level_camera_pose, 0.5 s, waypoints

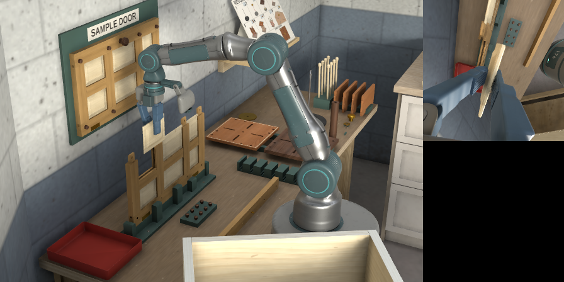R -188 922 2022, 0 100 1, 88 0 -48, 13. Base. Camera 1310, 0 43 90, 100 0 0
R453730755500600501588500452013 B500500500

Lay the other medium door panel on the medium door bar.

R444731761501600500588499452000
